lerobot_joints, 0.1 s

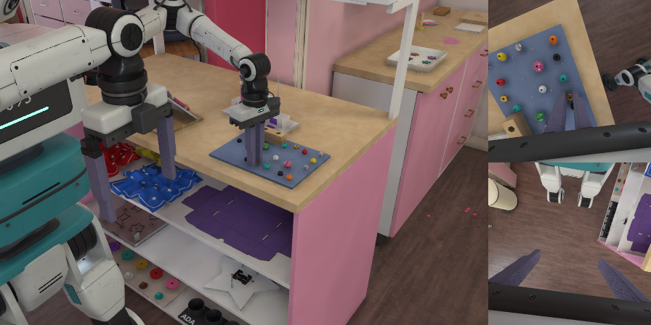R joints 113 7 -87 93 -67 94 -93, 371 37 235, 0 0 -100, 0 100 0, 128. L joints 61 104 -78 113 -90 72 -7, 287 519 23, 0 0 -100, -29 -96 0, 14. Torso joints 377. Base. Camera 853 -380 665, -47 71 -52, 84 55 -1
{"right_j1.pos": 112.8, "right_j2.pos": 7.2, "right_j3.pos": -87.2, "right_j4.pos": 92.5, "right_j5.pos": -67.0, "right_j6.pos": 94.4, "right_j7.pos": -93.2, "right_grip.pos": 100, "left_j1.pos": 60.6, "left_j2.pos": 104.3, "left_j3.pos": -77.8, "left_j4.pos": 112.9, "left_j5.pos": -89.9, "left_j6.pos": 72.1, "left_j7.pos": -7.5, "left_grip.pos": 11, "t1.pos": 377.5, "forward.pos": 0.0, "left.pos": 0.0, "turn_left.pos": 0.0}

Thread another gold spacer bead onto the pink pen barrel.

{"right_j1.pos": 112.8, "right_j2.pos": 7.2, "right_j3.pos": -87.2, "right_j4.pos": 92.6, "right_j5.pos": -67.0, "right_j6.pos": 94.4, "right_j7.pos": -93.2, "right_grip.pos": 100, "left_j1.pos": 61.2, "left_j2.pos": 105.2, "left_j3.pos": -76.1, "left_j4.pos": 113.4, "left_j5.pos": -88.8, "left_j6.pos": 74.2, "left_j7.pos": -8.2, "left_grip.pos": 8, "t1.pos": 377.5, "forward.pos": 0.0, "left.pos": 0.0, "turn_left.pos": 0.0}
